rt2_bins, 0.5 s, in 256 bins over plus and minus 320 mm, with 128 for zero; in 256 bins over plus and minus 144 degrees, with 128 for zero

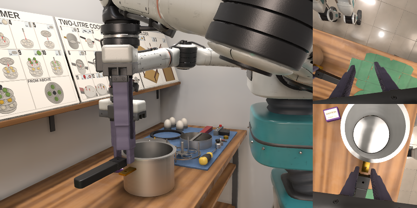R 483 95 136, 1 0 -100, -97 24 0, 33. L 380 331 269, 0 0 -100, -26 97 0, 55. Base. Camera 194 789 412, 26 -95 -16, -97 -26 -3

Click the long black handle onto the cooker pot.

0 128 128 125 128 128 128 255 128 128 128 128 128 128 145 128 128 128
